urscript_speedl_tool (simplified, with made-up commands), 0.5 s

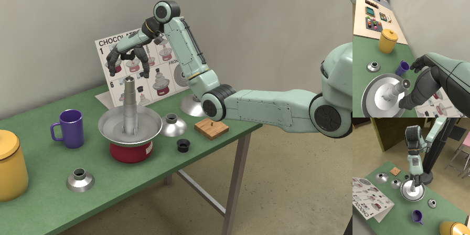R -130 763 1271, 0 100 -1, -99 0 12, 100, tips 19 -3 148, 31 116 150, 8 116 150, -14 49 79. Camera 1128, 3 60 80, 100 -5 0

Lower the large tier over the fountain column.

speedl(in_tool([0.000, 0.000, 0.000, 0.00, 0.00, 0.00]), a=5)
rq_move(78)
set_thumb([0.000, -0.019, -0.002])
set_index([-0.024, 0.019, -0.004])
set_middle([0.001, -0.129, -0.119])
set_ring([0.000, 0.000, 0.000])
